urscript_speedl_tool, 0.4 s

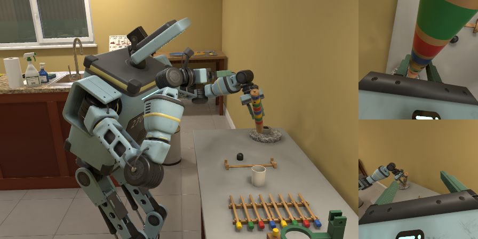R 127 246 1138, 81 7 58, 58 -19 -79, 110. L 382 549 1519, 28 88 -38, -95 30 -1, 40. Base. Camera 732, -1 34 94, 100 3 0

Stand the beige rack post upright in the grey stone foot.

speedl(in_tool([0.000, 0.000, 0.000, 0.00, 0.00, 0.00]), a=5) # right
rq_move(0) # right
speedl(in_tool([-0.122, -0.040, -0.081, -0.14, 0.13, -0.69]), a=5) # left
rq_move(186) # left
set_base([0.000, 0.000, 0.000])
